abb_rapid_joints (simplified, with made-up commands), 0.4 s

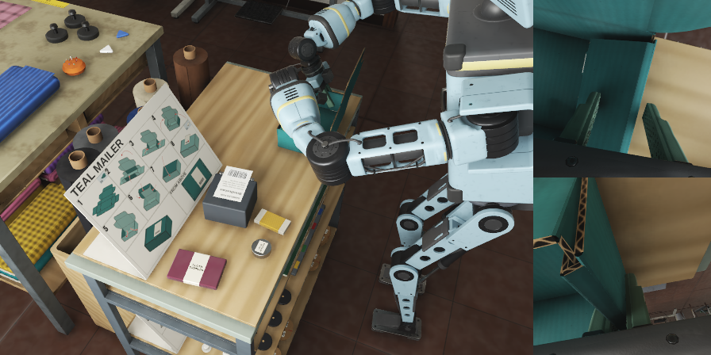R joints 93 29 -101 79 108 -90 52, 418 -168 864, -53 5 -85, -8 -100 0, 9. L joints 84 17 -79 79 86 -92 -125, 460 42 898, -27 -13 -95, 7 99 -15, 49. Torso joints 480. Base. Camera 256 1084 1895, 20 -63 -75, -96 -29 0
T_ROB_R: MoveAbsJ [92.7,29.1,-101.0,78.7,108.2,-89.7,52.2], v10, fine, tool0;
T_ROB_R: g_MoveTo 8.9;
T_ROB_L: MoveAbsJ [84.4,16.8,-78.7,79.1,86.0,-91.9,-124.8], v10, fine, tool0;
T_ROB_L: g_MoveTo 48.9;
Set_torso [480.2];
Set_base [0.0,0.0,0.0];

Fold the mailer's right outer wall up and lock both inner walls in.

T_ROB_R: MoveAbsJ [92.3,29.4,-101.1,78.5,108.0,-89.4,51.8], v20, fine, tool0;
T_ROB_R: g_MoveTo 0.0;
T_ROB_L: MoveAbsJ [84.3,6.9,-81.6,59.5,90.2,-101.6,-131.6], v200, fine, tool0;
T_ROB_L: g_MoveTo 43.5;
